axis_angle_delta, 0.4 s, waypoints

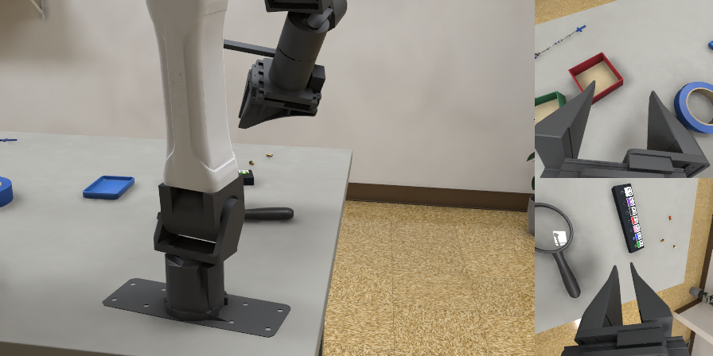R 382 -232 958, 40 39 -83, 79 30 53, 18. L 291 339 940, 77 -27 -57, -42 -90 -14, 75. Camera -505 -576 1167, 90 31 -30, 33 -94 1

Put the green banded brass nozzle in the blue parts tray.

right position: 3.6 1.7 -2.0; rotation: -0.51 -0.22 0.83 38.3
